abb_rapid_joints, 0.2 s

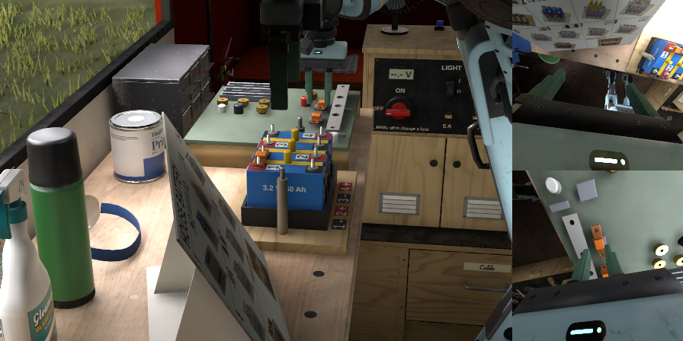R joints 119 69 -103 122 92 -85 -37, 399 -328 114, 0 1 -100, 100 -1 0, 26. L joints 3 126 36 111 -51 92 -142, 375 339 345, 0 0 -100, 0 -100 0, 110. Torso joints 468. Base. Camera 228 1389 669, 16 -91 -39, -99 -17 -2
T_ROB_R: MoveAbsJ [118.9,69.0,-103.0,121.6,91.5,-84.9,-37.2], vmax, fine, tool0;
T_ROB_R: g_MoveTo 25.9;
T_ROB_L: MoveAbsJ [3.3,126.5,36.4,110.8,-51.2,91.8,-142.0], vmax, fine, tool0;
T_ROB_L: g_MoveTo 110.0;
Set_torso [467.7];
Set_base [0.0,0.0,0.0];

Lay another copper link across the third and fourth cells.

T_ROB_R: MoveAbsJ [117.7,68.4,-103.3,121.0,90.5,-83.9,-37.2], vmax, fine, tool0;
T_ROB_R: g_MoveTo 29.9;
